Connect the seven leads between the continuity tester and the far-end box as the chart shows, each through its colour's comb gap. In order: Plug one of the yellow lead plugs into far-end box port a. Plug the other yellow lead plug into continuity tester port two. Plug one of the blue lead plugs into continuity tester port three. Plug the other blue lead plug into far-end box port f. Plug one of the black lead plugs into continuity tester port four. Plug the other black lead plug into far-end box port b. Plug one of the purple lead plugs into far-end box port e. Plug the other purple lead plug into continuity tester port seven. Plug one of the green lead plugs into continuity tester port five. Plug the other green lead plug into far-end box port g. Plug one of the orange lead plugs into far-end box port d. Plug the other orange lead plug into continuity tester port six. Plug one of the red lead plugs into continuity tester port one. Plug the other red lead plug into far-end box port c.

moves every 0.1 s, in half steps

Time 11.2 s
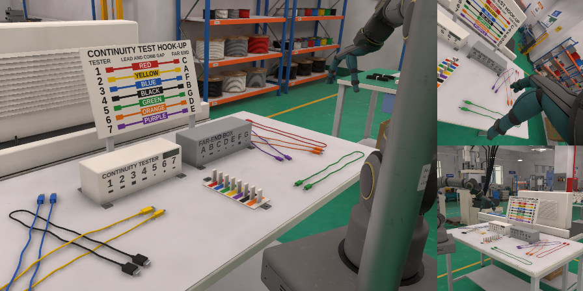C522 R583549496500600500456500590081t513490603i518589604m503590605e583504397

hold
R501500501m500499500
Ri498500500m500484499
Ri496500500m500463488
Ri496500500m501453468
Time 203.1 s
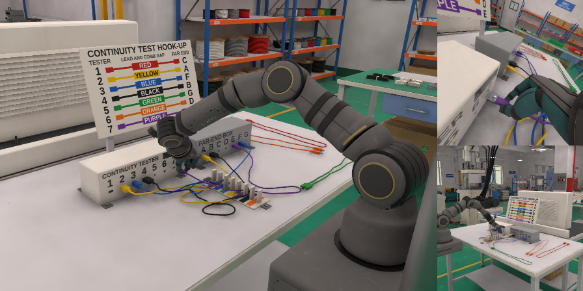C522 R480620507473592529575501566002t513528604i514547606m506537553e539540448

R482498516
R488498511
R491498511
hold
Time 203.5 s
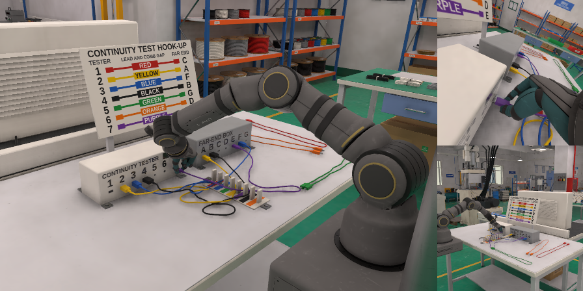C522 R478620509473592530575501566002t512528604i514548606m506537553e538543449

hold
hold
R499500501
hold
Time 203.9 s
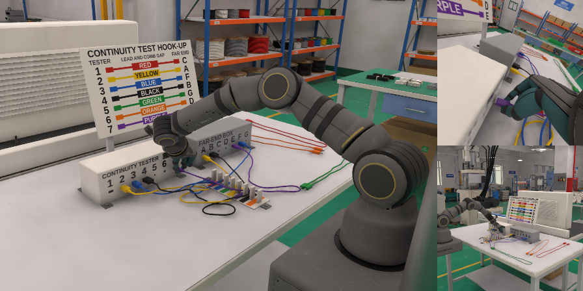C522 R478620509473592530575501566001t511529604i514548606m506537553e537544449

Rt506521492m500501499
R501500499
R507500493
R512500489
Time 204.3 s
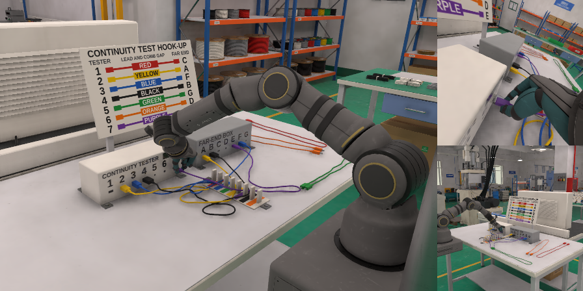C522 R478620508473592530575501566002t512528604i514548606m506538553e538543449

R515498486
R515498489
hold
hold
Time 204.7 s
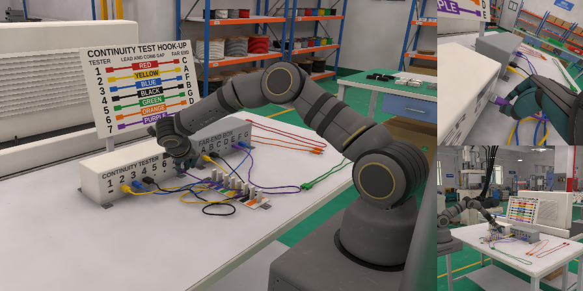C522 R480620507473591530575501566002t513528604i514548606m506538552e539541448

R501500499
hold
hold
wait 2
Rt502519493i503480491
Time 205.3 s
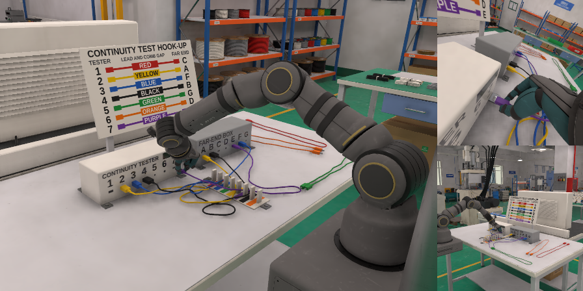C522 R480620507473592530575501566002t514528604i514548606m506538552e539541448

Rt502518493i503482492
Rt502518494
Rt502517494i503483493
hold
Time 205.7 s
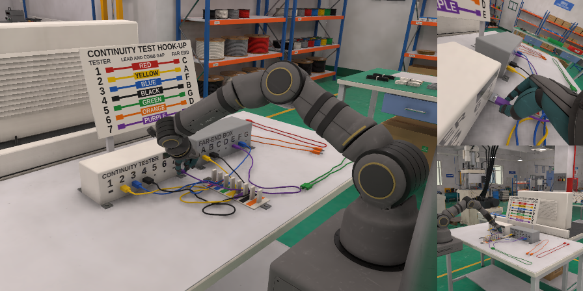C522 R480620507473592530575501566002t514528604i514548606m506538552e539541448

Rt502517494
hold
Rt502516495
hold
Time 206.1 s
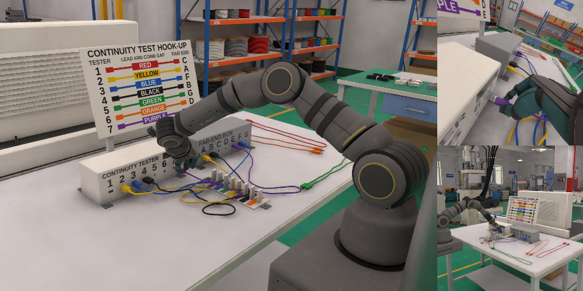C522 R480620507473592530575501566002t513528604i517548606m506538552e539541448

R499500501501506501500i500484493
R496500504503516503500
R493500504504522502500
R491498508504518502500
